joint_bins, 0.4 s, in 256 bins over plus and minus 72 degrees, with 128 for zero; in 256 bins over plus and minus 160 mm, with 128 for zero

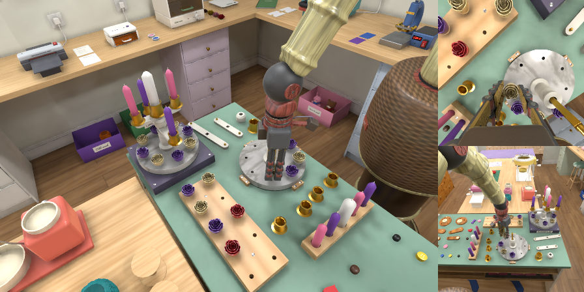R joints -35 24 35 89 0 31 22, 491 328 77, 0 0 -100, 24 -97 0, 34. Torso joints 276. Camera 468 812 639, 25 -67 -70, -96 -28 -7

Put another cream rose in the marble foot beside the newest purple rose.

128 130 129 127 128 126 128 54 128
